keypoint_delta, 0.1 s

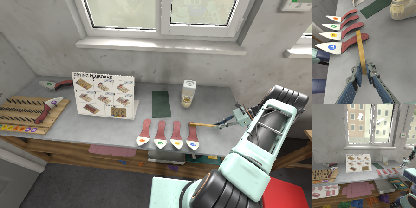R 393 716 435, -75 66 -2, 13 19 97, 13. Base. Head 6 49. Camera 757, 0 75 66, 100 0 0

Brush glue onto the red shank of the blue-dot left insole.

R502504518501500502500499493 B500500500 E499500
